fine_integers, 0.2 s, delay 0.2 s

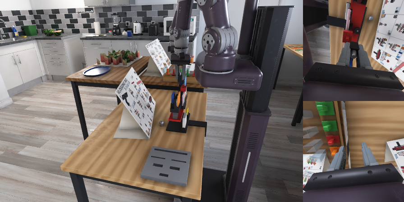R 330 -420 242, 1 1 -100, -14 99 0, 43. L 225 5 274, 1 -1 -100, 100 0 1, 21. Base. Camera 95 984 607, 26 -86 -43, -96 -27 -3
32976,-42013,24178,-2242,31253,85,4309,22473,487,27444,22109,22188,-30,2119,0,0,0

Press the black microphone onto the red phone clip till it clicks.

33124,-42130,24133,-2239,31261,88,4309,22617,412,27436,22126,22203,-43,0,-2472,1029,1
